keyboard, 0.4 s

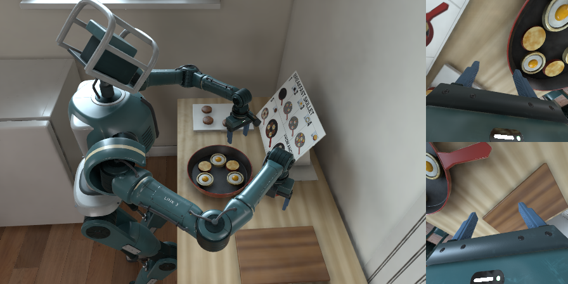R 225 925 661, 1 100 1, 90 0 -44, 90. L 136 980 1029, 0 100 1, -81 1 -58, 75. Base. Camera 1068, 2 70 71, 100 -3 0

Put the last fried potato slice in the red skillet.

L> d19 w96 q1
